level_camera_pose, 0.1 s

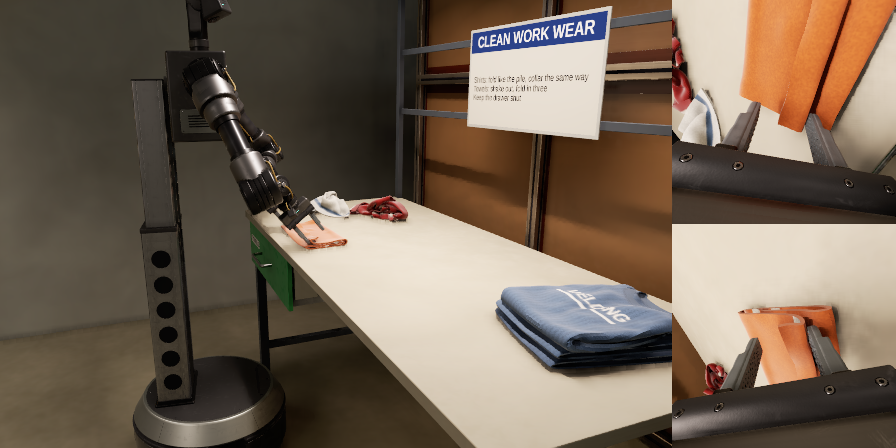R -81 472 1746, 56 80 22, -75 60 -28, 55. L -173 473 1985, 56 80 22, -75 60 -29, 54. Base. Camera 1340, 0 24 97, 100 1 0
R480618687556580522425560472055 L457618746556580522425560471054 B500500500

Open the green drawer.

R481617688551583521422555470070 L458618747551584520422555470070
